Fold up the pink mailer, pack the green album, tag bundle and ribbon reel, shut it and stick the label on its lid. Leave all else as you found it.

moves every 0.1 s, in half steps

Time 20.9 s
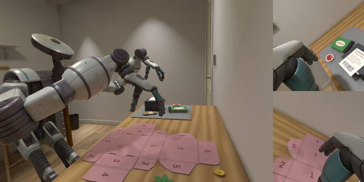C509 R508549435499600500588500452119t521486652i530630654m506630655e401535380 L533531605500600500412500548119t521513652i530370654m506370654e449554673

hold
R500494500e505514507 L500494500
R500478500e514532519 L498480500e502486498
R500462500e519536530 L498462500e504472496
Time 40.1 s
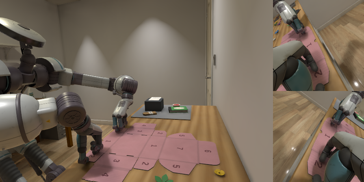C509 R452586406499600496532504595022t525526636i526583633m508554584e347530336 L475585473502600504531495595021t525474635i526419633m509446586e454538600

R503490512477498508500m500500502 L495490489523500492500i499496502
R503488512479498508500t499503497i499503501m500500503 L495490489523500492500t499498497m500499499
R503488512481500506500i499503501m500500504 L495488489519500494500i499496501m500500502
R505486515487500505500t499503498m500500504 L495486487513500495500m500500504
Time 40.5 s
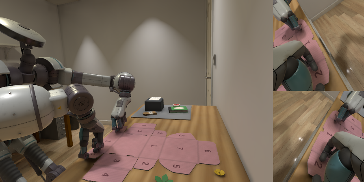C509 R452583406493598480531521593024t525526635i525585634m508554585e354528337 L475583473507598520530479593023t525474635i526417634m509445583e459533593

R504482517496500502500e518486504 L495484487m500500504e510482481
R504480518506500497500t499504498i500501501m500500506 L493480485494502501500t499496498i500498501m500500507e502492498
R504480517517498494500t499506497 L494478483483502506500t499495497i500499501m500500506e495504512
R505486515527498493500t499507496 L493484485473500509500t499493496
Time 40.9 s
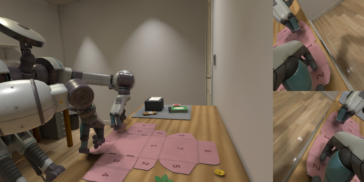C509 R452579409494598481531519593027t524523636i525587635m508554592e354526337 L474579471507598518531481593026t524476636i525413635m509446591e459532593

R505486515533500489500t500509495 L495488485467500513500t499492496
R506486521537500488500t499510495 L492486481464500515500t499491496m500500501
R509484529537498488500t499511495 L491484471462500514500t499490496
R513486531537498490500t500511496 L489486467463502512500t500491497
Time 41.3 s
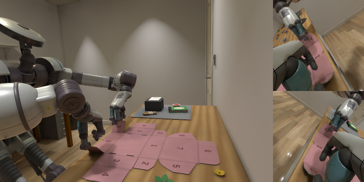C509 R453573412503600506531494595023t523527631i525587635m508554593e347530336 L472573467498600494531507595023t524473632i525413635m509446593e455537600

R513494531535500491500t500509497e484524500 L491494469467502511500t500492499
R510504519523500494500 L498500482479500508500
Rt501501502
Rt500497504 Lt501500501
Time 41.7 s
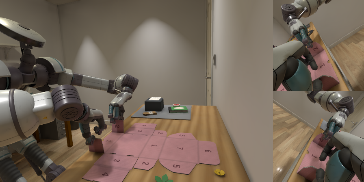C509 R455571417507597521531478593012t524538626i525587635m508554593e345532336 L471572462493597478531523592015t524465631i525413635m509446593e452543602

Rt500494506 L500500500t501502501
Rt500492507 Lt501503502
Rt500490508 Lt500503502
Rt500489508 Lt500503501
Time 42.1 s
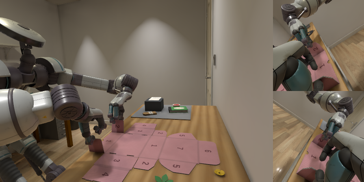C509 R455570417508597521531477593015t524536629i525587635m508554593e345532336 L471572462493597478531523592018t524468633i525413635m509446593e452543602

R502514502t500489508 Lt500503501
Rt500490507
Rt501491507 Lt500502500
hold
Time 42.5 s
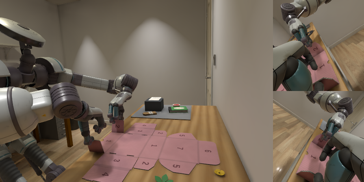C509 R455569417508598521531478593022t524529632i525587635m508554593e345532336 L471571462493597478531523592021t524471634i525413635m509446593e452543602

hold
hold
hold
Rt500496505 Lt500499500
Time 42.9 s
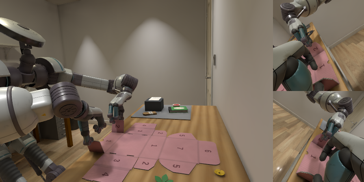C509 R455569416508598520531478593024t524527634i525587635m508554593e345531335 L471571462493597478531523592022t524472633i525413635m509446593e452543602

hold
Rt500498504
Lt500499500
Rt500500502i500498500 L504502498i500502500
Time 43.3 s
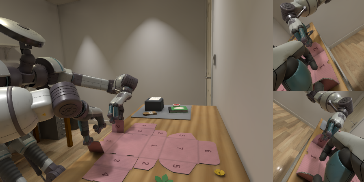C509 R455569416507598520531479593025t524526634i525587635m508554593e345531335 L471571462493597478531523592022t524472633i525413635m509446593e452543602

R508522519514500497500t500505500i500495500 L501500490490500503500i500505500e496506502
R513520533525500494500i500495500 L498498478479500508500i500505500
R513512533529500491500t500506499i501495500 L495502473473500509500i501505500
R509510529529500489500t500504499i501495500 L490508475473500509500i501505500
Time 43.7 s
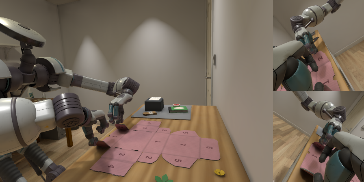C509 R457572423512593535530463588017t524531634i526581635m508554593e344536337 L470571457488593464529538588018t524471633i526419635m509446593e450548602

R508512523529500489500i501495500 L490514477473500509500i501505500
R506514521527500491500t500503500i500495500 L492516479475500510500t500501500i500505500
R506518517523500492500t500503500i500495500 L496518483477500508500i500505500
R507520515521500494500t500504500i500495500 L497520488479500506500i500505500
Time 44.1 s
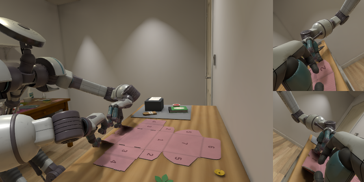C509 R459574427517585550527448581011t524534633i526576636m508554593e342545339 L468573453483585450527552581016t524471633i526424636m509446593e445559602

R505520513t500504500i501495500e495524508 L495522489487500505500i501505500e486530497
R503520510506500499500t500504500i501495500e500510504 L497520490i501505500
R501520506t500504500i501495500e500506502 L499518494i501505500
R500520504t500504500i500495500e500510504 L498520496i500505500
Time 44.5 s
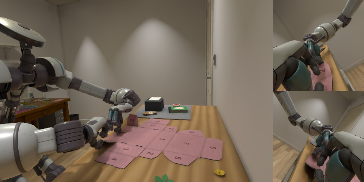C509 R459578430518582555526442577002t524540633i528569636m508554593e342549340 L468578451482582446526557578013t524472633i528431636m509446593e443563601

R500516502t500504500i500495500 L498518498t500499500i500501500
R502512500t500505500 L498518498t500496499i500502498m500500498
Rt500505500 Lt501493499i501504497m500501496
Rt500501499i500499499 L498516496t501493499i501506497
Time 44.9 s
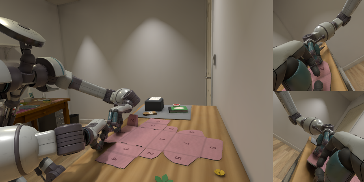C509 R459580430518582555526442577000t524543634i528566636m509554593e342550341 L468579451482583447526556579005t524466632i528435633m509446590e443563601

R502504500t500503498i501496498m500500497 Lt501494499i501505498m500500496
Rm500500496 Lt501495499i501505499m500500496
Rt500504498 Lt500496499m500500496
R499488494498500500500t500502499i500498499m500500499 L502492504t500498500i500500501
